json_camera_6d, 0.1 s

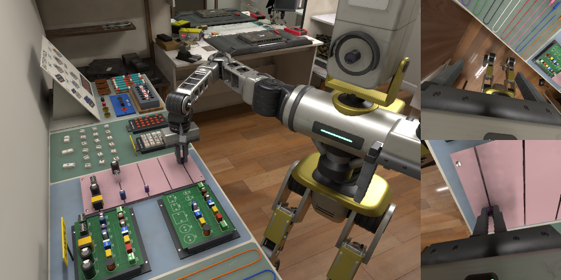R -94 63 997, 0 82 57, -92 23 -33, 11. L 264 100 404, 0 82 57, -75 -38 54, 110. Base. Camera 639, 0 -82 -57
{"right": {"position": [-0.094, 0.063, 0.997], "rotation": [0.403, 0.521, -0.752, -0.915, 0.229, -0.331], "gripper": 0.011}, "left": {"position": [0.264, 0.100, 0.404], "rotation": [-0.660, 0.429, -0.617, -0.751, -0.380, 0.540], "gripper": 0.110}, "base": [0.000, 0.000, 0.000]}

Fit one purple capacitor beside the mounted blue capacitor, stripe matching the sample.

{"right": {"position": [-0.094, 0.061, 0.992], "rotation": [0.402, 0.522, -0.752, -0.916, 0.229, -0.331], "gripper": 0.000}, "left": {"position": [0.265, 0.100, 0.404], "rotation": [-0.660, 0.429, -0.617, -0.751, -0.380, 0.540], "gripper": 0.110}, "base": [0.000, 0.000, 0.000]}
